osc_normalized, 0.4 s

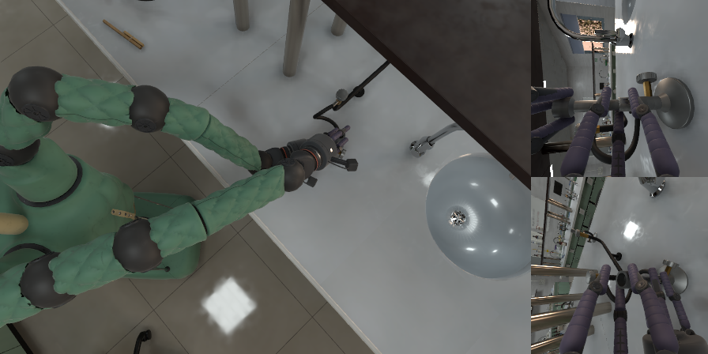R 822 289 998, 63 62 -47, 43 -78 -44, 30. L 824 283 914, 94 32 -14, 5 -53 -85, 29. Camera 616 -19 1826, 0 21 -98, 100 4 1

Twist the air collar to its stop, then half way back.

[0.000, 0.000, 0.000, 0.000, 0.000, 0.000, 0.60, 0.008, 0.013, -0.006, 0.002, 0.006, 0.462, 0.60]
